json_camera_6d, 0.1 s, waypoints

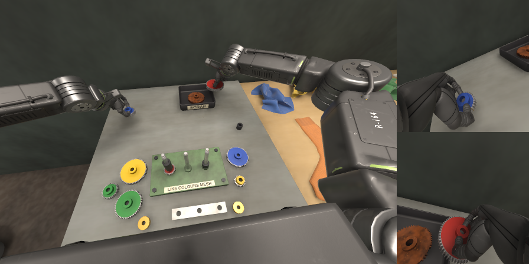R 80 -232 639, -29 51 81, 24 -78 57, 12, tips 15 22 92, 14 55 93, 5 38 53, -8 35 47, -18 34 43. L -274 -83 524, 28 50 82, 31 77 -57, 12, tips 16 -22 91, 15 -55 92, 6 -38 53, -9 -36 47, -18 -35 43. Base. Camera 454, 0 -59 -80
{"right": {"position": [0.080, -0.232, 0.639], "rotation": [-0.927, -0.362, -0.101, 0.243, -0.782, 0.573], "gripper": 0.012, "thumb": [0.015, 0.022, 0.092], "index": [0.014, 0.055, 0.093], "middle": [0.005, 0.038, 0.053], "ring": [-0.008, 0.035, 0.047], "little": [-0.018, 0.034, 0.043]}, "left": {"position": [-0.274, -0.083, 0.524], "rotation": [0.911, -0.408, -0.059, 0.306, 0.765, -0.566], "gripper": 0.012, "thumb": [0.016, -0.022, 0.091], "index": [0.015, -0.055, 0.092], "middle": [0.006, -0.038, 0.053], "ring": [-0.009, -0.036, 0.047], "little": [-0.018, -0.035, 0.043]}, "base": [0.000, 0.000, 0.000]}

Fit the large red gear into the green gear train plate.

{"right": {"position": [0.016, -0.213, 0.579], "rotation": [-0.909, -0.413, -0.061, 0.310, -0.765, 0.564], "gripper": 0.000, "thumb": [0.017, 0.042, 0.079], "index": [0.019, 0.034, 0.079], "middle": [0.005, 0.037, 0.054], "ring": [-0.009, 0.036, 0.047], "little": [-0.018, 0.035, 0.043]}, "left": {"position": [-0.274, -0.083, 0.524], "rotation": [0.911, -0.409, -0.060, 0.306, 0.766, -0.565], "gripper": 0.000, "thumb": [0.017, -0.036, 0.085], "index": [0.017, -0.041, 0.084], "middle": [0.006, -0.038, 0.053], "ring": [-0.009, -0.036, 0.047], "little": [-0.018, -0.035, 0.043]}, "base": [0.000, 0.000, 0.000]}
